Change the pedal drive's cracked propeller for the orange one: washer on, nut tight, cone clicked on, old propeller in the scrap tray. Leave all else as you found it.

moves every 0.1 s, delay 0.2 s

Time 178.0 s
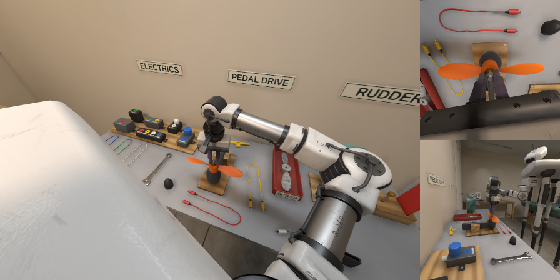C541 R502615351500600500403500526016e577569302

R500501500500554500500
R500501500501553499500
R501501499501553499500
R501501499500553500500
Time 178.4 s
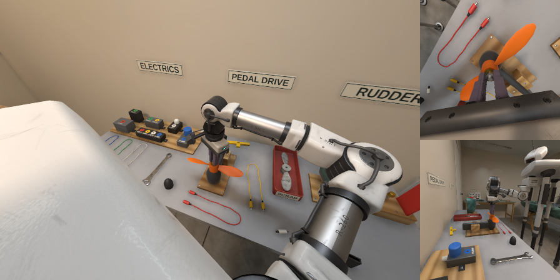C541 R502615351500600500452500588016e577564301

R501501499500554500500
R501501499500554500500
R501501498500553499500
R501501498500553499500
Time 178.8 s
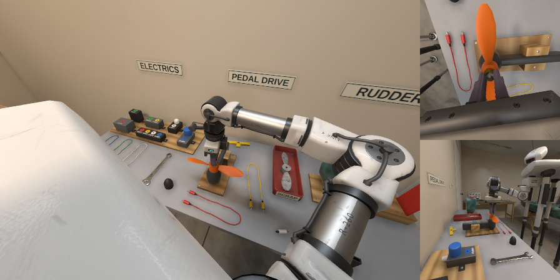C541 R502616351500600500530500595016e577558299

R501501498500554499500e498489497
R501501498500554499500e500500500
R500501498500553500500
R500501498500553500500e500501500
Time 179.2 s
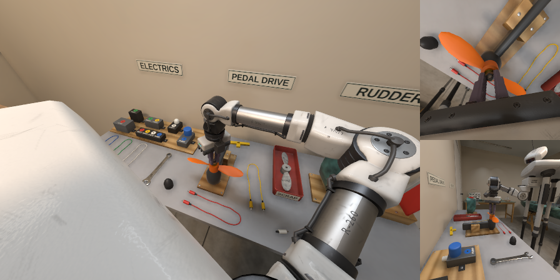C541 R502616351500600500590500544016e576552298

R500501498500553499500e501504501
R500501498500553500500
R500501497500553500500e500500500
R500501498500554500500e500503501
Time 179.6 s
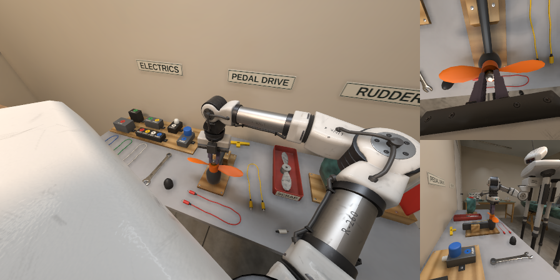C541 R502615351500600501594500466016e576553298

R499501498499553500500
R499501498499553500500e500503502
R499501498500550500510e501506502
R499501498500531500500
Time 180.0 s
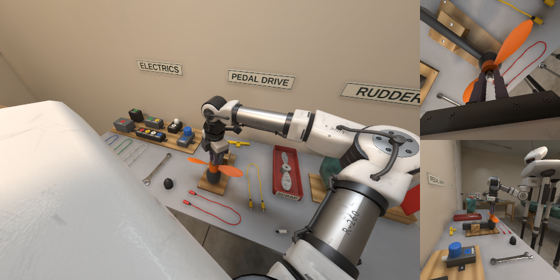C541 R503616351500600501541500409016e575551297

R499501498499511500500
hold
R500499501500496500500
R500499501500477500500
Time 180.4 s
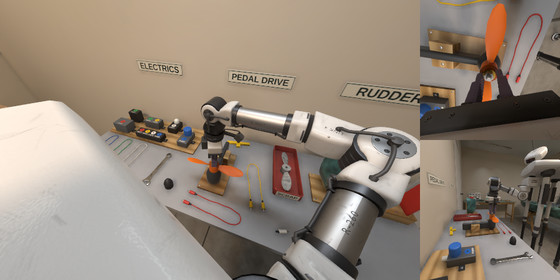C541 R502616351500600500504500400026e576552298

R500500500500457500500
R500501500500448500500
R500500500499447500500e503517504
R500500500499447500500
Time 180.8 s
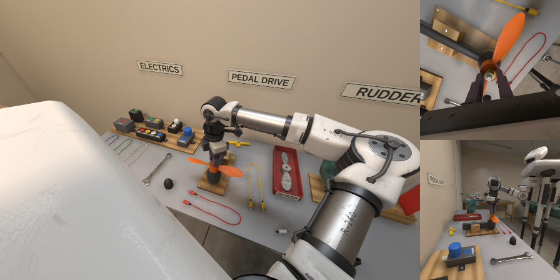C541 R502616351500600500545500411026e576555298

R500500500500447501500
R500500500500447501500
R500500500500446500500
R500500500500446500500
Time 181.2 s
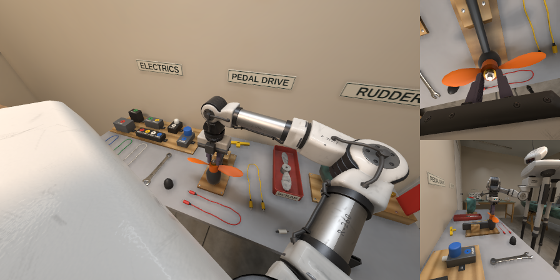C541 R502616351500600500596500471026e577561300

R500500500499447500500
R500500500499447500500e499512504
R500500500500447500500
R500500500500447500500
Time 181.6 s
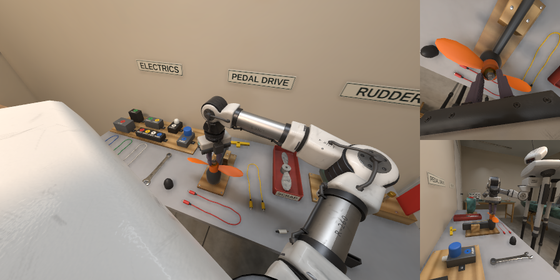C541 R502616351500600500587500549026e577566301

R500500500499446500500
R500500500499446500500
R500500500500447501500e500496499
R500500500500447501500
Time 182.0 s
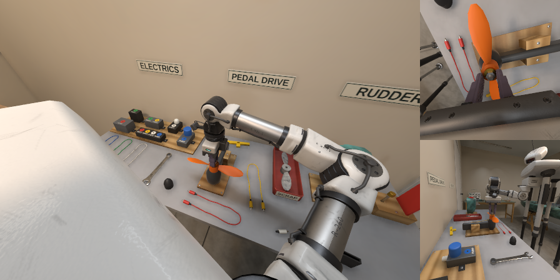C541 R503616351500600500525500597026e577570302

R500500500500447500500
R500501500499446500500
R500500500499446500500e499496500
R500500500500447500500e500490498
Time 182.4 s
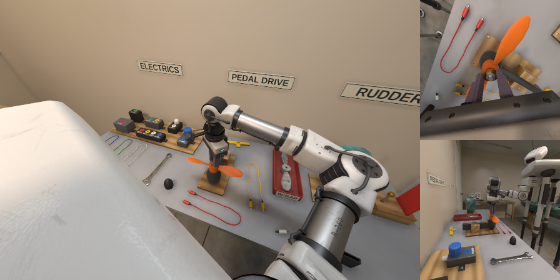C541 R503616351500600500448500585026e578571302

R500500500500447500500
R500500500499447500500
R500500500499447500500
R500500500500447500500
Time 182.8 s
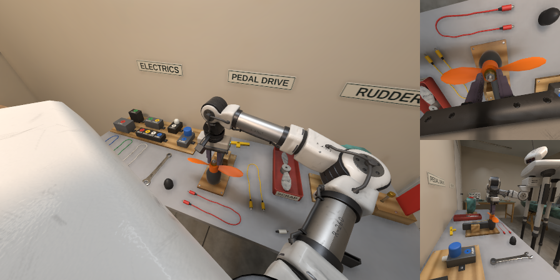C541 R503616351500600500402500521026e578570302

R500500500500451500474
R500500500499469500500
R500500500499488500500
hold
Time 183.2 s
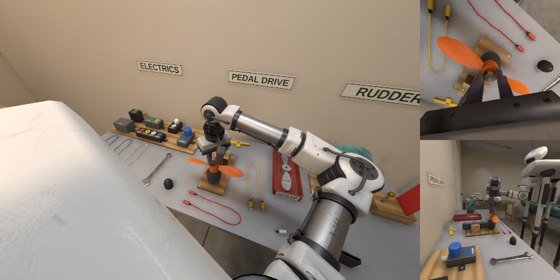C541 R503616351500600500413500450026e577573302

hold
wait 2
R499500500501523500500e501479495
R499500500501546500500
R499500500501555500500
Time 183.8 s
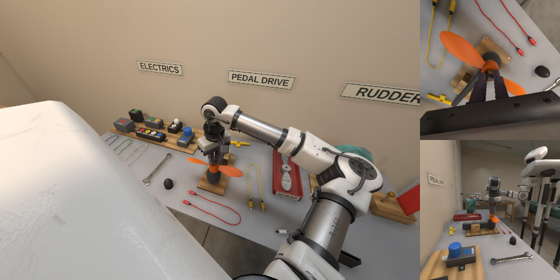C541 R503616351500600500416500446016e577573303

R500500500501555500500
R500500500501555500500
R500500500500555500500
R500500500500555499500
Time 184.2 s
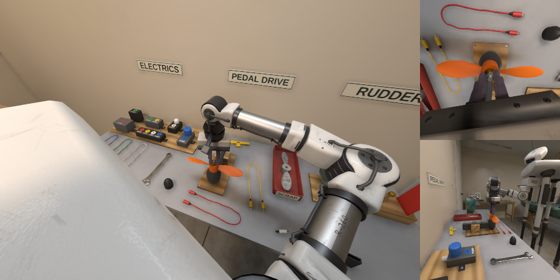C541 R502615351500600500402500518016e577564301

R500500500501555499500
R500500499501555499500e500493498
R501500499500555499500
R501500499500555499500
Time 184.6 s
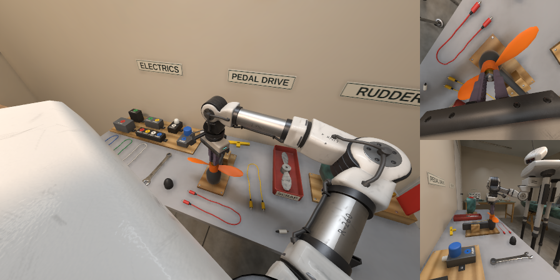C541 R502616351500600500447500585016e577559299

R501500499500555499500
R501500499500555499500
R501500498500555499500e497488497
R501500498500555499500e499493498
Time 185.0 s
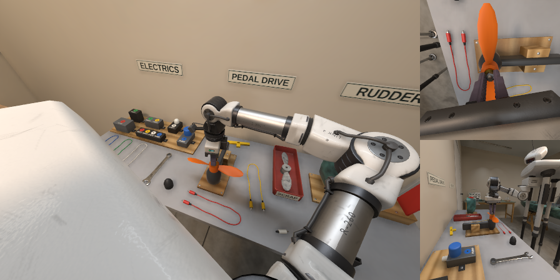C541 R502616351500600500527500596016e576555298

R501500498500555499500e501504501
R500500498500555499500e501503501
R500500498500555499500e499498500
R500500498500555499500e500502501
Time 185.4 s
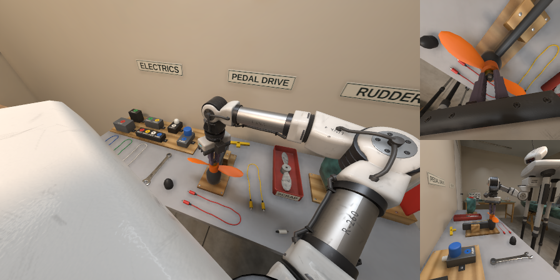C541 R502616351499600500589501545016e576553298

R500500498500553499500
R500500498500542499500
R500500498500531499500e498494499
R500500498499526499500e501508503
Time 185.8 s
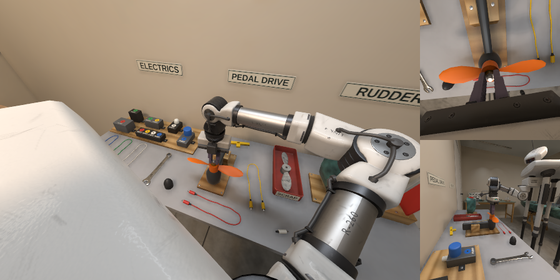C541 R502616351499600500594501466016e576552297

R499500498499526500500e502511503
R499500498500527500500
R499500498500526500500
R499500498499517500500
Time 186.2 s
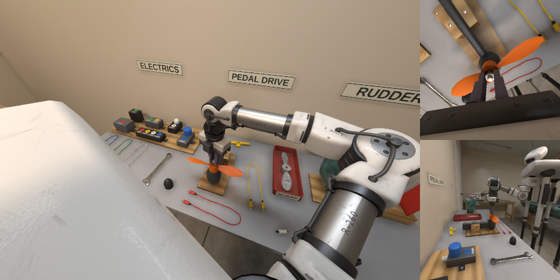C541 R503616351500600500572500431016e576553298

hold
R500500500500499500500
hold
hold
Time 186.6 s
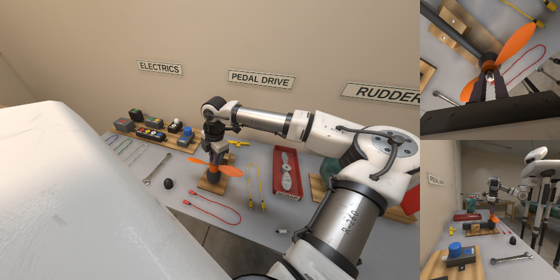C541 R502616351500600500555500417016e575551297

hold
hold
R500500500500501500513
hold
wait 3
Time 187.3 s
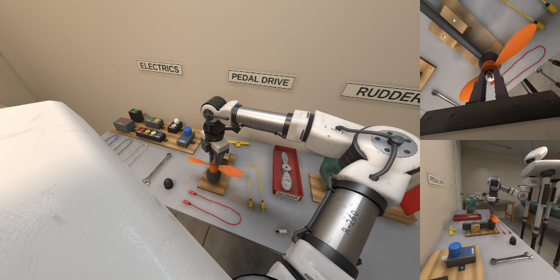C541 R503616351500600501557500418016e575551298

hold
R500498500
R500490500
R498483500500499500533e500500500
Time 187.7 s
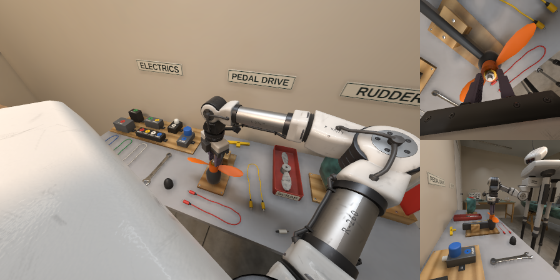C541 R503616351500600500556500417029e575551298

R491483499500494500500e496503506
R481489499500488500500
R468499498500486500500
R456508497500485500500
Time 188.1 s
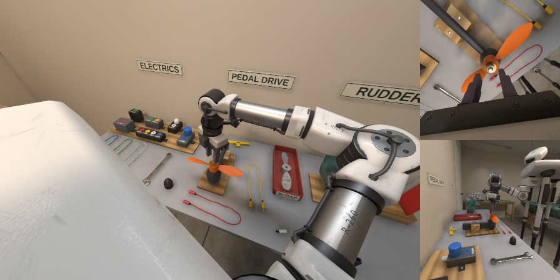C541 R500609351500600501562500421042e575551298

R450516497500485500500
R450521498500486500500
R452526497500486500500
R454529497500485500500
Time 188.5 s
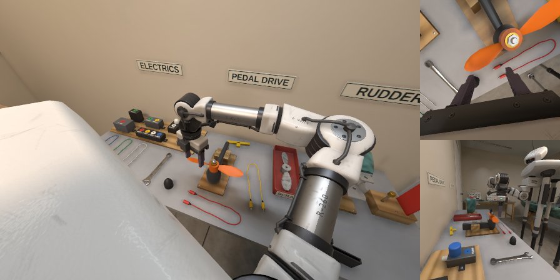C541 R481614350500600501578500437062e564553309

R458531497500485500500
R463531498500486501500
R471528499500486501500
R479523499500485500500
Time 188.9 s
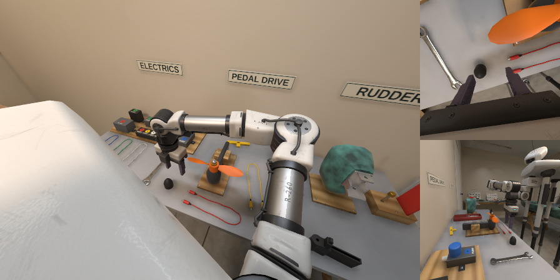C541 R461627348501600500590499456062e549559320

R486516499500485500500
R492509499500487500500
R497504499500492500500
R499501500
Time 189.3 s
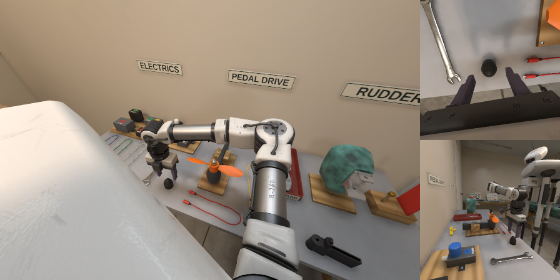C541 R453636348501600500597499476062e540565325

hold
hold
R500504499
R499509498
R499517498
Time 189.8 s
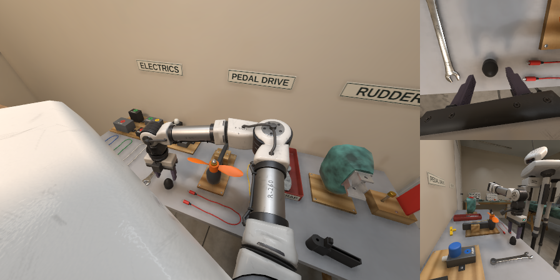C541 R452636348501600500598499481062e539566325

R500523499
R501523500
R500519500
R500513500
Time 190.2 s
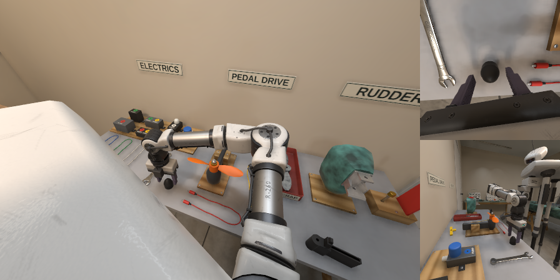C541 R452645347501600500598499481062e539569326

R500507500500500500460
R500504500500500500460
R500502500500500501460
hold
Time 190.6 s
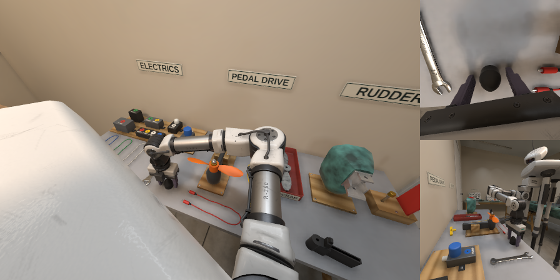C541 R452649347501600500598499481062e538572327

hold
R500500500500500500460
R500500500500500499461
hold
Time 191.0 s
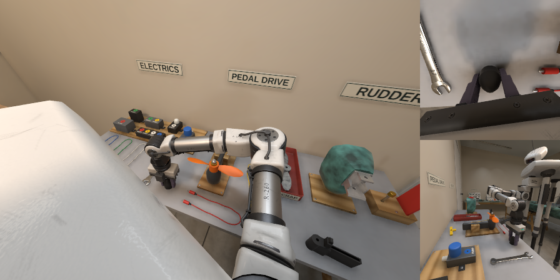C541 R452650347500600500598500481038e539572327

hold
R500494500
R500487500500499500500
R502474500e506491497
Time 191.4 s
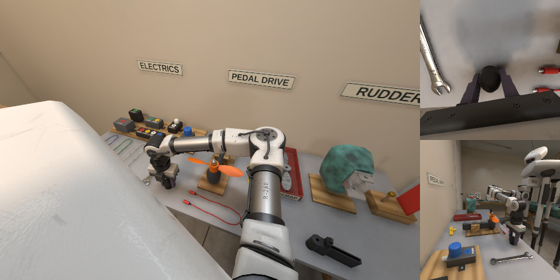C541 R452650347501600500598499481038e538572327

R505463500500499500500
R510456501
R516453501500499500500
R525455502
